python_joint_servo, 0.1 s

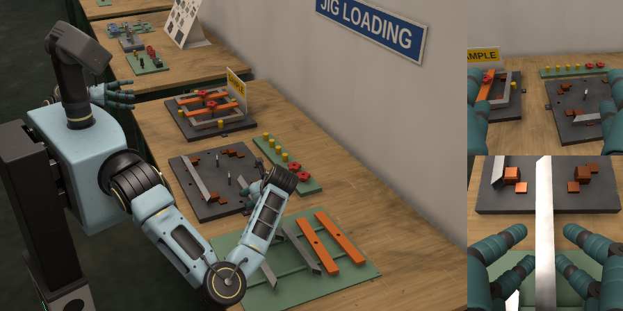R joints 9 53 -7 118 -90 79 -135, 434 -190 121, 17 67 -72, 97 -26 -1, 33, tips 19 -24 131, 19 25 131, -19 16 133, -19 -16 132. L joints -28 16 67 135 -73 71 -135, 354 400 267, 90 -42 -12, -42 -91 1, 112, tips 19 66 131, 19 -66 131, -19 -66 131, -19 66 131. Torso joints 722. Base. Camera -247 -1053 966, 49 69 -54, 80 -60 -4
right.servo_j([0.163, 0.919, -0.121, 2.057, -1.576, 1.375, -2.349])
right.gripper.move(0.033)
right.move_thumb(0.019, -0.024, 0.131)
right.move_index(0.019, 0.025, 0.131)
right.move_middle(-0.019, 0.016, 0.133)
right.move_ring(-0.019, -0.016, 0.132)
left.servo_j([-0.496, 0.272, 1.172, 2.349, -1.277, 1.242, -2.362])
left.gripper.move(0.112)
left.move_thumb(0.019, 0.066, 0.131)
left.move_index(0.019, -0.066, 0.131)
left.move_middle(-0.019, -0.066, 0.131)
left.move_ring(-0.019, 0.066, 0.131)
torso.move(0.722)
base.move(0.000, 0.000, 0.000)

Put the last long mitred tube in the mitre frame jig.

right.servo_j([0.473, 0.727, -0.379, 1.873, -1.726, 1.392, -2.285])
right.move_middle(-0.019, 0.005, 0.129)
right.move_ring(-0.019, -0.006, 0.129)
left.servo_j([-0.496, 0.272, 1.172, 2.347, -1.274, 1.244, -2.364])
